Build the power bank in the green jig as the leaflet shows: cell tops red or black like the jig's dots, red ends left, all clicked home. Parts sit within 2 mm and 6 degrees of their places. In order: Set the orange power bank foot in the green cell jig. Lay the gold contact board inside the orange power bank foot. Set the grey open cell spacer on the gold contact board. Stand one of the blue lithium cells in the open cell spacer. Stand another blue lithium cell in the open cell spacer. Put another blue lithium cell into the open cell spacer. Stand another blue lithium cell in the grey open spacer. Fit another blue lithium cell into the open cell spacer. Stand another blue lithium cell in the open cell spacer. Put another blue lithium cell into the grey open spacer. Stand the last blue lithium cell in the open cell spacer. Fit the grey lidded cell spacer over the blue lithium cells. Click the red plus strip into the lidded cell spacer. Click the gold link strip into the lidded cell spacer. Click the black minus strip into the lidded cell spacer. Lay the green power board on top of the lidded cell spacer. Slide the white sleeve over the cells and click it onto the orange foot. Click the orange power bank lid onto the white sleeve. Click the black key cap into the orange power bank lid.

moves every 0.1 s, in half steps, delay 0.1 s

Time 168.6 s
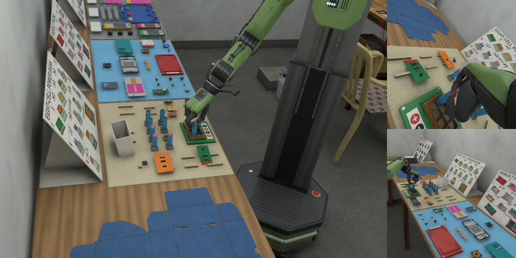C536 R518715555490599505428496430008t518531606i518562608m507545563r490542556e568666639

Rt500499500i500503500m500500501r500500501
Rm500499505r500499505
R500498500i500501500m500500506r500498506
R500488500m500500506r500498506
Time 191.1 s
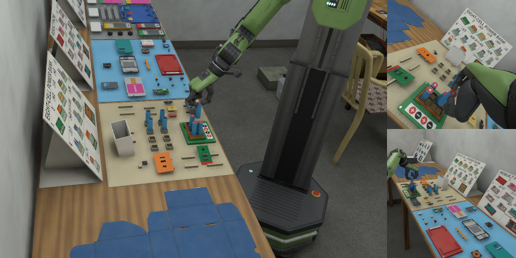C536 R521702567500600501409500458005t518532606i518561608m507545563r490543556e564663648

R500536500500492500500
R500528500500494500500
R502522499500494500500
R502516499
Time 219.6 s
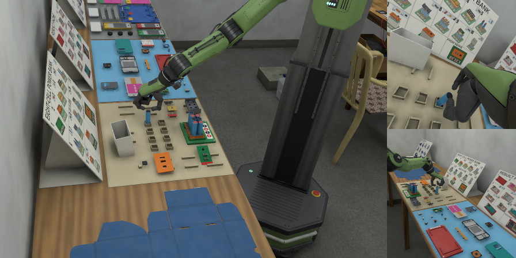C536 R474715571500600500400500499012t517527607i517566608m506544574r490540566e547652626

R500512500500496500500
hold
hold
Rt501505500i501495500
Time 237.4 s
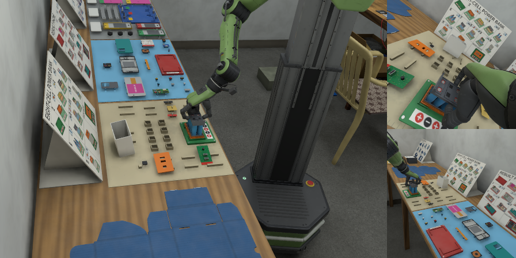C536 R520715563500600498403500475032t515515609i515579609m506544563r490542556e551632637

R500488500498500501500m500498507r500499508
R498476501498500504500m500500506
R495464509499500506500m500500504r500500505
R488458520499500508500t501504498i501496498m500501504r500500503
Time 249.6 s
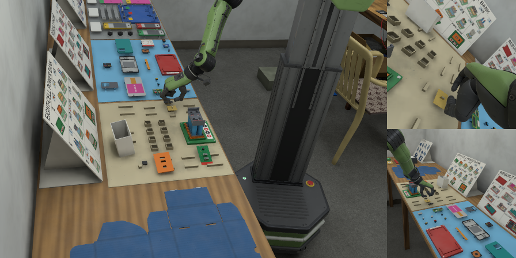C536 R495721602491598515403495477005t518533606i518561608m507544574r490540566e543620647

R502526496500502497500
R502520499
R502514499
R500510500502500499500
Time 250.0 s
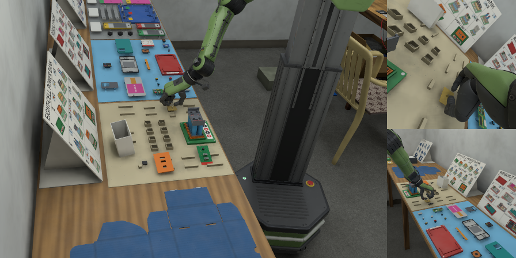C536 R496726601493598516402497478005t518533606i518561608m507544574r490540566e547625645

R500504500500500500500
R500502500
R500500500
Rt500504500i500496500
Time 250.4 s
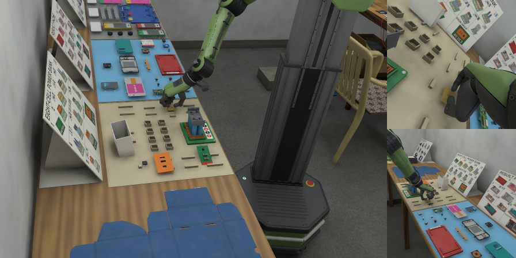C536 R496727601494598516402498478005t518533606i518561608m507544574r490540566e547626644

Ri501495500
Rt500504500
Ri501495500
Ri500495500
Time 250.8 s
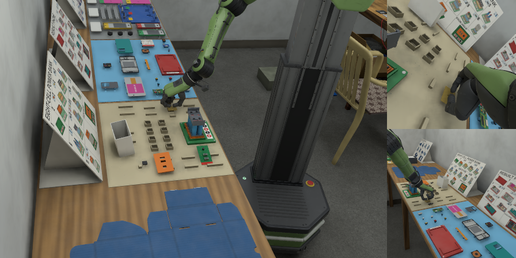C536 R496727601494598516402497478000t518536607i519557608m507544574r490540566e547626644

Rt500501500i500495500
Rt500502500
Rt500504500
Rt500504500
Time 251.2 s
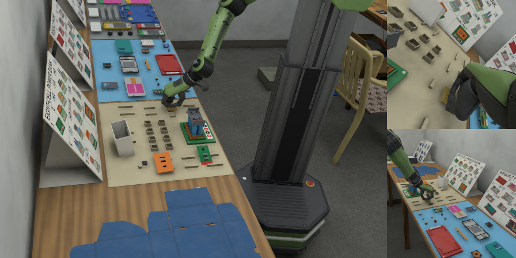C536 R496727601494598516402497478000t518538607i519552608m507544574r490540566e547626644

Rt500500499
R500498500t501502498i501497498
R500494500t500504497i501494497m500500497r500500497
R500486500i501495497
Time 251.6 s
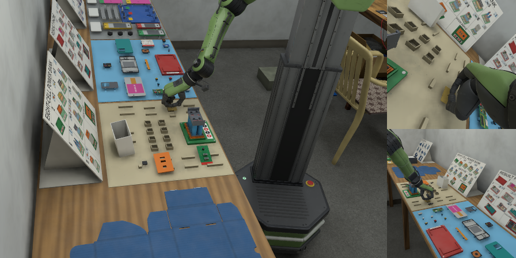C536 R496727601494598516402497478000t518539606i519552608m507544574r490540566e547626644

R500476500500498503500m500500497r500500497
R502470499t501505498i501495497m500500497r500500497
R501480502498498501500m500500497
Rm500500497r500500497
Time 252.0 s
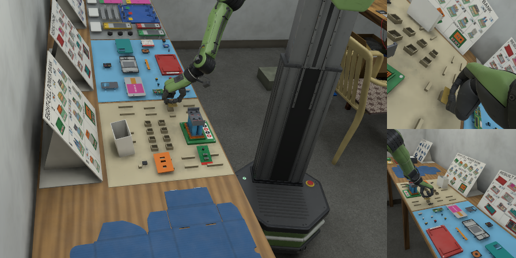C536 R496722601491598516403495477000t517539606i519552608m507544570r490540561e545622646

hold
Rm500500497r500501497
R503498498
R508486491501500502500
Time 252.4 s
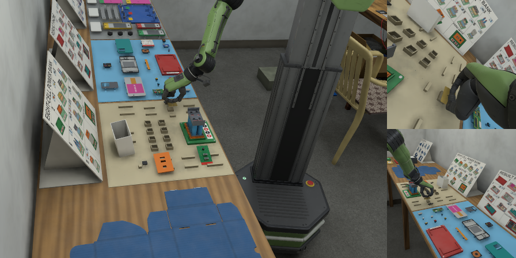C536 R496722601492598515403495476000t517539607i519552608m507544567r490541559e544621647

R512472480502498503500m500500497r500501498
R520460467502498506500
R530454454503500508500
R537452443503502508500m500501499r500501499
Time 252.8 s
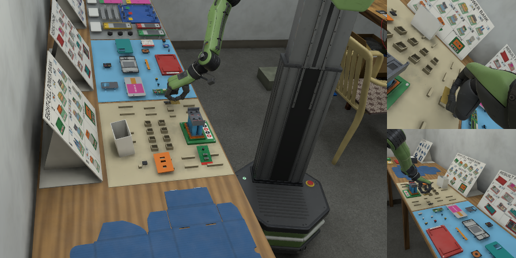C536 R499715595488598516403492476000t517539607i519552608m507544563r490542556e542619647

R539452437502502506500
R543454434501504504500
R544458433498504501500
R544466430496504498500
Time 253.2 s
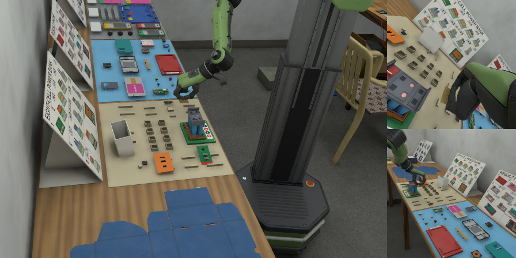C536 R508704582484597518403489478000t517539607i519552608m507545563r490543555e541620643

R544474430496506495500
R539494437497506492500
R533514444494506489500
R521528466494504489500
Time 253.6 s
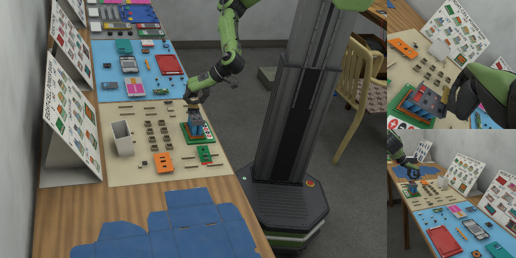C536 R517701567489598515402492482000t517539607i519552608m507545562r490543555e546628635

R509530485497502492500
R502520496
R502508499499500498500
hold
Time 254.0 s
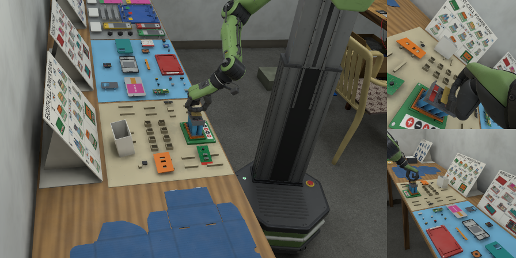C536 R519706563494599514401497484000t517539607i519552608m507545562r490543555e550633631

hold
R501506502500502500500
R500512503500502497500
R500514503
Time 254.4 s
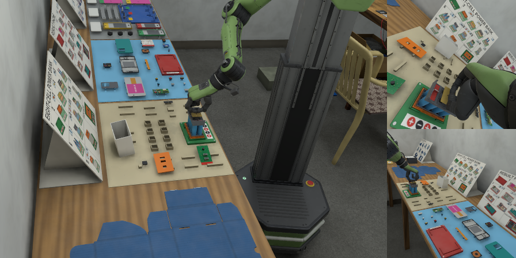C536 R519707563495599513401497484000t517539607i519552608m507545562r490543555e551633631

R500512500
R502508499499500498500
R500506500t501503498i501496497
Rt500501499i500499499
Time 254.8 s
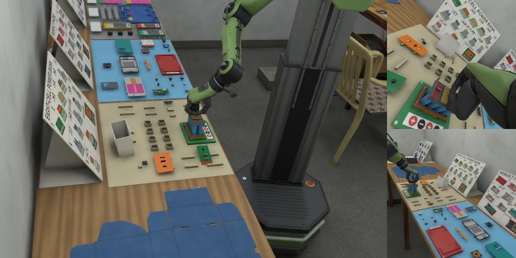C536 R519709564496599513401498485000t517539607i519552608m507545562r490543555e552634631

Rt500499500i500501500
Rt500498500i500502500
Rt500494500i499508500m500499502r500499502
Ri499509500m500499506r500499505
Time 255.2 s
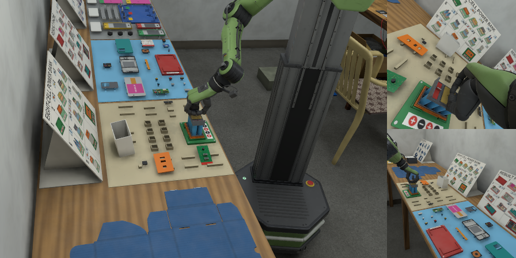C536 R519710564496599513401498485000t517538606i519553608m507545563r490543555e552635631

Rr500499505
Rm499500506r500499505
Rm499500506r500499505
R504506502494490499500r500499505
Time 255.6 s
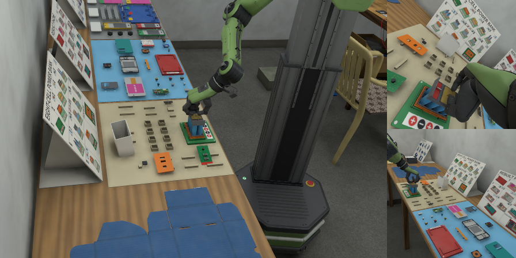C536 R519710564496599513401498485005t517533606i518561608m506544569r490541561e552635631

R505510504488480497500m500500502
R504514505488484497500m500500502
R500516503492494496500
R498516501
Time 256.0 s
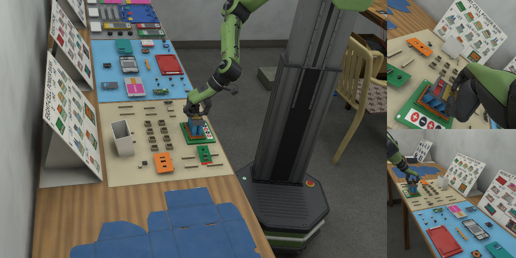C536 R520712564497600505403499475005t517533606i518561607m506543573r490541565e551633635

R497518502499500498500
R497518502t501501500i500499501
R498516504t500504499i500497500m500500498r500500498
R498508501t501504499m500500497r500500497
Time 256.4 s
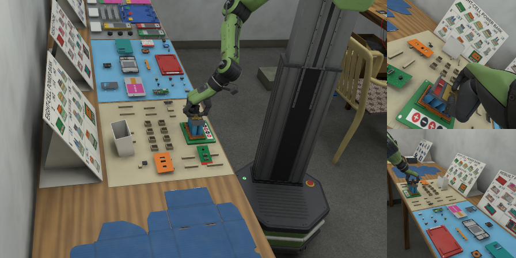C536 R520712564498600503403499475004t517533605i518561606m506543574r490541565e551632636

R500500500506502501500i500497500m500500497
R503494500508502501500m500500497r500500497
R504488499507500502500t500501500i500498500m500500497r500500497
R504488499504500502500t499496502i499502502m500500502r500500504
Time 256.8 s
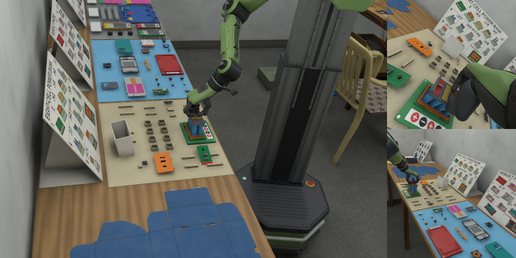C536 R520711564497600507403499475000t518537604i519559606m506543570r490541562e551633635

R502494499m500499503
hold
Ri500501500m500500502
R500498500
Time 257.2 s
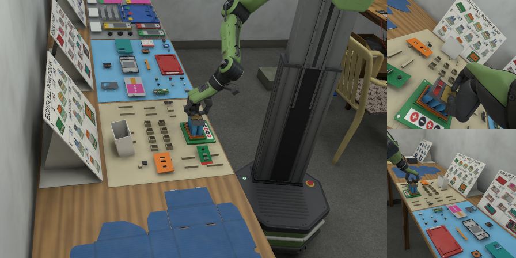C536 R520710564496600508403498475003t517533606i518561608m506542572r490541566e550632635

R501488502501500502500
R498478504501500504500t500499500i500501500m500501501
R489476519502498506500m500501501
R477480538505498509500
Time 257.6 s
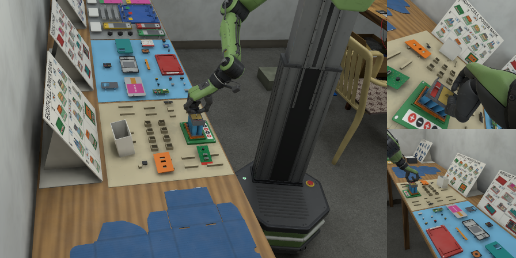C536 R520708564495600508403497475004t517533606i518561608m506543573r490541566e549631635

R464490558507500509500
R458504573510500510500
R456514577511500507500
R453518577509502505500
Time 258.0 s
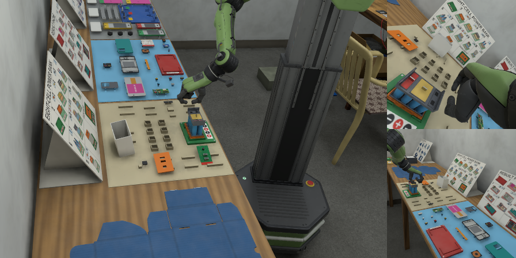C536 R511706579488598515404492474006t517532606i518562608m506543574r490541566e544623641

R455522576508502504500
R455526576507502502500
R455528576506504501500
R455530573506504501500
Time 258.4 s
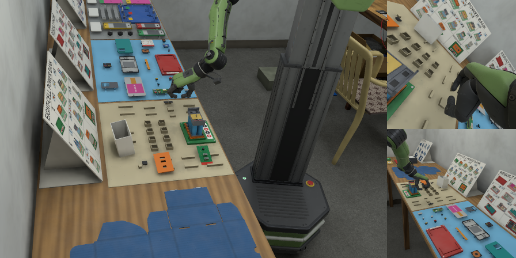C536 R501711595486597520404491475006t517532606i518562608m506543574r490541566e541617646

R460530566504504499500
R467530559503504498500
R473526544502504499500
R481522528499504498500
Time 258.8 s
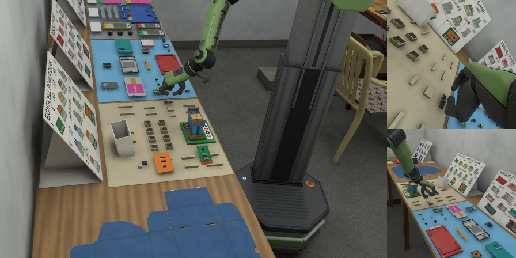C536 R493718608487596523403493477006t517532606i518562608m506543574r490541566e542617649

R493514513
R498504504
hold
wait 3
R502512499502500499500
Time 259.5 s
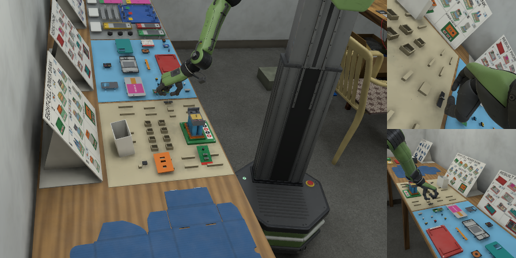C536 R491721612489597523402494479006t517532606i518562608m506543574r490541566e543619649

R502524499502498496500
R502526499
R500520500502502499500
R500514500502502499500
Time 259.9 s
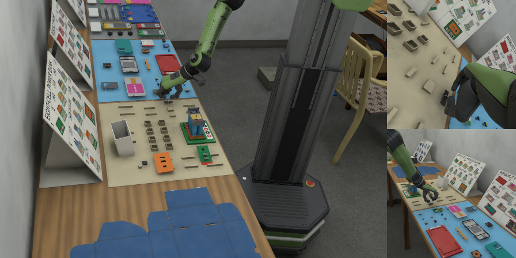C536 R491725612490597524402496478006t517532606i518562608m506543574r490541566e545623647

R500510500
hold
R500502500
R500500500t500504500i500496500
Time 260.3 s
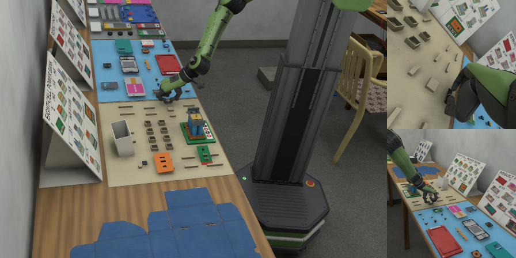C536 R491727612491597525402497479006t517532606i518562608m506543574r490541566e547625646

Rt500505500i500495500
hold
Ri501495500
Ri500495500
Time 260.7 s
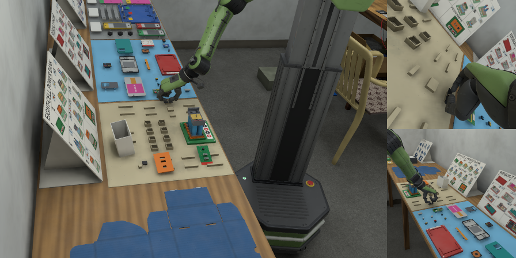C536 R491727612491596525402497479000t517536606i518558608m506543574r490541566e547625645

Ri500495500
Rt500502500i500495499
hold
Rt500504500
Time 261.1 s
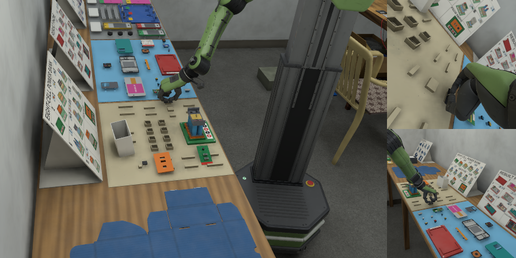C536 R491727612491596525402497479000t517538606i519553608m506543574r490541566e547625645

Rt501500500i500499500
Rt501502498i501497498m500500499r500500499
R500494500t501504497i501495497m500500497r500500497
R500486500
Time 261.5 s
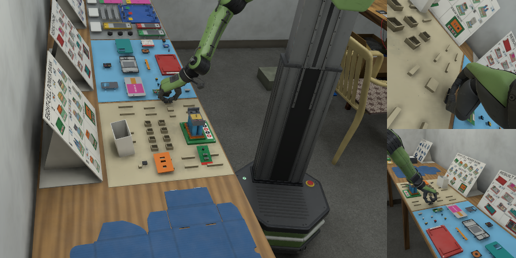C536 R491727612491596525402497479000t518539606i519552608m506543574r490541566e547625646

R500476500500498503500m500500497r500500497
R502470499500496503500m500500497r500500497
R502480499498498501500t500503498i500497498m500500497
R501494502t500502499i500498499m500500497r500500497
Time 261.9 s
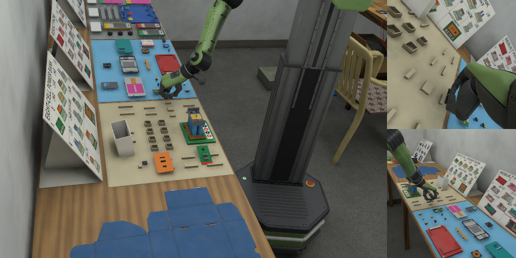C536 R491722612489596524403494477000t517539606i519552608m506544570r490541562e544621648

Rr500501498
hold
R502498496
R512492483501500502500
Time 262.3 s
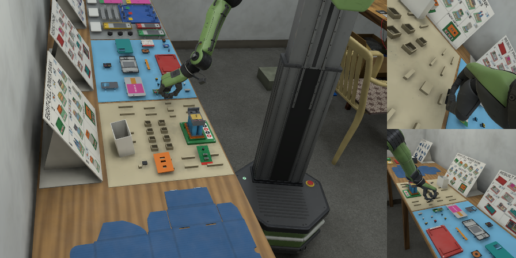C536 R491722612489597524403494478000t517538606i519552608m507544567r490542559e543620649

R521482466
R534472449502500503500
R541466435502500503500
R548462425501500504500
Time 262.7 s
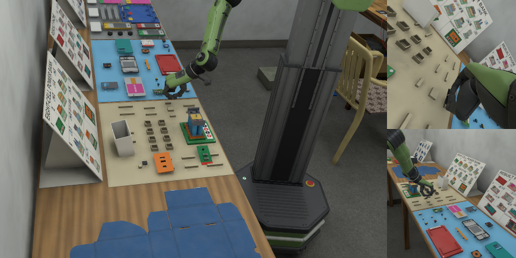C536 R496717603487596525403493478000t517538606i519552608m507544567r490542559e543619648

R551458420
R554458420498502501500
R553458421
R548460425499502498500
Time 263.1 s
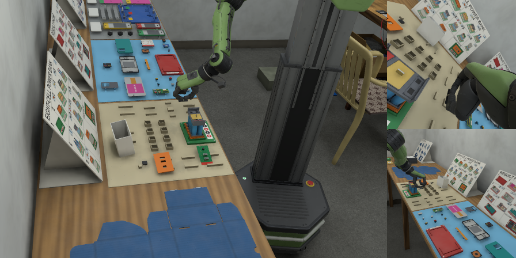C536 R507708586486596524403491479000t517538606i519552608m507544567r490542559e543622643

R543464434496502498500
R534472449496502498500
R523480462
R512490480499500498500
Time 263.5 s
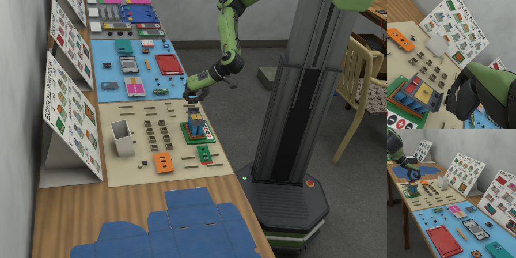C536 R516700573487597523402492480000t517538606i519552608m507544567r490542559e545627637

hold
hold
hold
R500504500
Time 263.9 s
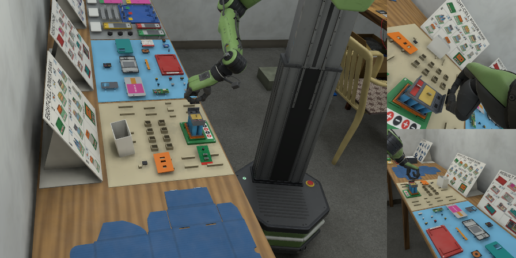C536 R517700571487597522402492480000t517538606i519552608m507544567r490542559e546628636

R502516499e500516500
R502526499e500528500
R502526499e500528500
R500514500
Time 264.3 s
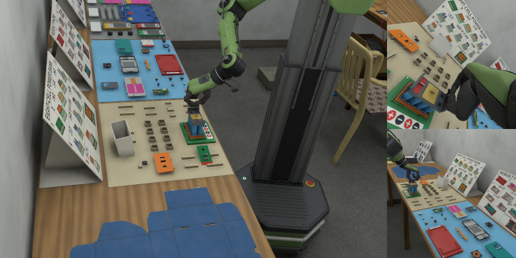C536 R517704571488597522402492480000t517538606i519552608m507544567r490542559e546631636

hold
hold
hold
hold
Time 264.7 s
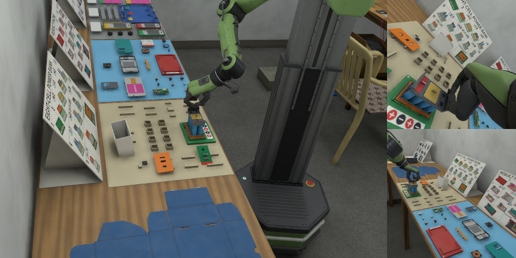C536 R517705571488597522402492480000t517538606i519552608m507544567r490542559e546633636

R500512500499502498500
R503522500498504497500
R503522500498502497500
R501514502496500498500
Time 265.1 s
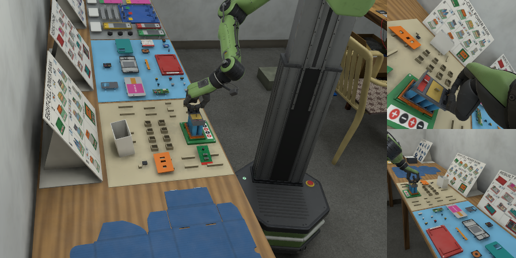C536 R517708571490597521402494482000t517538606i519552608m507544567r490542559e547634635

R501508502
R500506500t500501500m500500501r500500501
R500504500500500500500i500499500m500500501
Rt500499500i500501500m500500499r500500499
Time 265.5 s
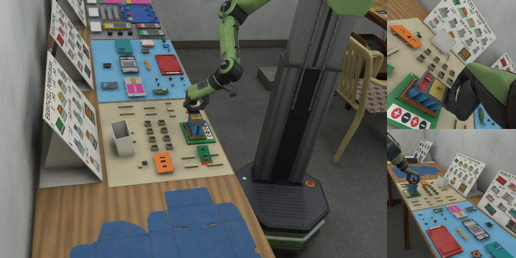C536 R517710571491598520402495482000t517538606i519552608m507544568r490542560e548635636

Rt500498500i500502500m500500499r500500499
Rt500496500i499504500
Rt500493501i499509500m500500502r500500502
Rt500496500m500499503r500499504
